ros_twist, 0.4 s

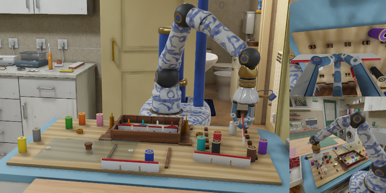R 402 323 71, 0 1 -100, 83 -56 -1, 0, tips 0 -7 144, 5 1 145, -9 4 145. Base. Camera 1687 154 501, -96 -15 -25, -16 99 1

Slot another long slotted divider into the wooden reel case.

twist: {linear: {x: -0.015, y: -0.148, z: 0.151}, angular: {x: 0.00, y: 0.02, z: -0.60}}
gripper: {position: 0.040}
thumb: {thumb_x: 0.000, thumb_y: -0.001, thumb_z: 0.004}
index: {index_x: 0.003, index_y: 0.000, index_z: 0.005}
middle: {middle_x: 0.000, middle_y: 0.000, middle_z: 0.000}
cmd_vel: {linear: {x: 0.000, y: 0.000}, angular: {z: 0.000}}
